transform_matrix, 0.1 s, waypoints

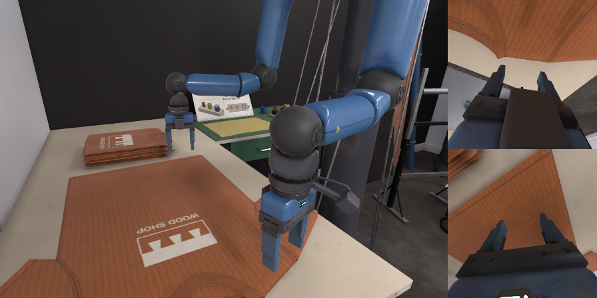R 435 -262 892, 0 0 -100, -95 31 0, 70. L 422 317 882, -1 0 -100, -95 -31 0, 70. Base. Camera 681 602 1214, -41 -84 -35, -90 44 0
right matrix: -0.311 -0.950 -0.003 0.435 -0.950 0.311 0.001 -0.262 0.000 0.004 -1.000 0.892; gripper: 0.070
left matrix: 0.308 -0.951 -0.006 0.422 -0.951 -0.308 0.003 0.317 -0.005 0.005 -1.000 0.882; gripper: 0.070
base: 0.000 0.000 0.000

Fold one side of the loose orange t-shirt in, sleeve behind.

right matrix: -0.202 -0.979 0.004 0.432 -0.979 0.202 -0.003 -0.285 0.002 -0.005 -1.000 0.879
left matrix: 0.199 -0.980 -0.006 0.424 -0.980 -0.199 0.004 0.302 -0.005 0.005 -1.000 0.869
